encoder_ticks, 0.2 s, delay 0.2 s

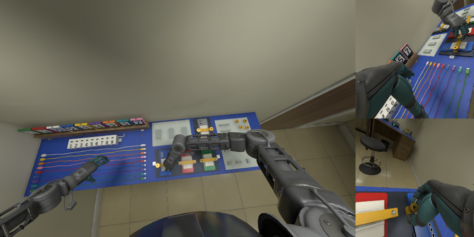R joints 42 24 -95 96 79 -57 -74, 229 25 47, 1 0 -100, -75 66 -1, 35, tips 15 22 124, 24 71 125, 6 72 125, -10 40 65. L joints 40 106 -99 125 -7 2 66, 252 414 155, 0 0 -100, -82 57 0, 96, tips 15 12 123, 21 -106 124, 4 -106 125, -13 -107 122. Torso joints 583. Base. Head -9 69. Camera 215 -8 863, 36 -5 -93, -15 -99 0
2527,2325,966,3138,2946,1397,1206,35,15,22,124,24,71,125,6,72,125,-10,40,65,2503,3259,916,3466,1964,2068,2798,96,15,12,123,21,-106,124,4,-106,125,-13,-107,122,583,0,0,2048,1950,2830

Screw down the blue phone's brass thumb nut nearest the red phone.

2553,2274,952,3085,3007,1307,1062,35,15,22,124,24,71,125,6,72,125,-10,41,65,2502,3259,917,3465,1964,2069,2798,96,15,12,123,21,-106,124,4,-106,125,-13,-107,122,583,0,0,2048,1948,2830
